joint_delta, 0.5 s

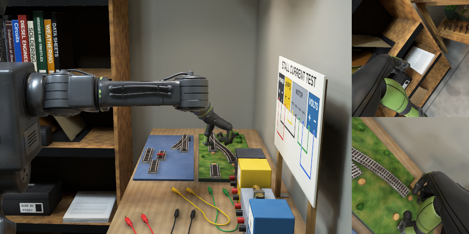R joints 69 90 -80 88 -127 74 -92, 381 -663 77, 1 1 -100, 17 -99 0, 23, tips 17 21 106, 17 73 107, 6 43 74, -10 40 66, -22 39 60. L joints 41 13 -38 118 29 -102 24, 449 30 111, 0 0 -100, -87 49 0, 96, tips 15 12 123, 21 -106 124, 4 -106 125, -12 -107 122, -28 -104 102. Torso joints 435. Base. Camera -942 -457 509, 97 -4 -24, -4 -100 0

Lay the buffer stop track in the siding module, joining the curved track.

R500491500490499500498501t500499500i500500500m500500500r500500499l500500500 L502498500490501505497500t500500500i500500500m500500500r500500500l500500500 B448504521
